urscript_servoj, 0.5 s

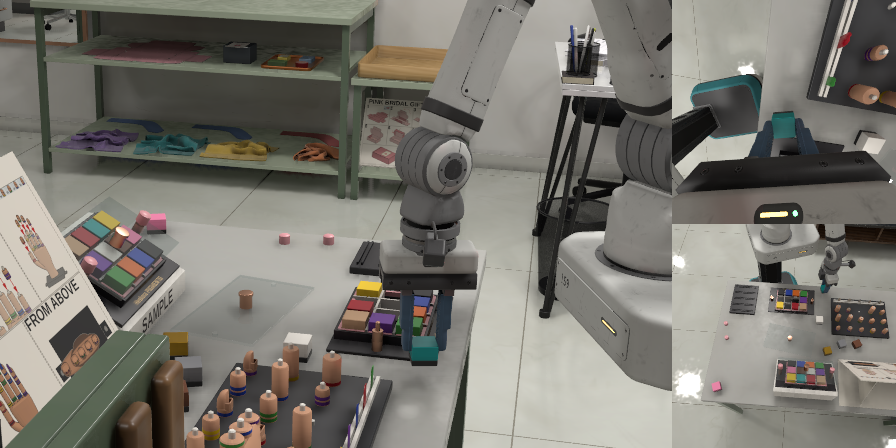R joints -21 25 131 0 24 -63, 420 141 41, 0 0 -100, 100 -10 0, 30. Torso joints 481. Camera 744 1344 606, -16 -93 -32, -99 16 3
servoj([-0.3722, 0.4317, 2.2896, -0.0007, 0.4241, -1.0981])
rq_move(185)
set_torso([0.481])

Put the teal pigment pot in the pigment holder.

servoj([-0.0993, 0.3182, 2.3081, 0.0666, 0.5034, -1.3057])
rq_move(254)
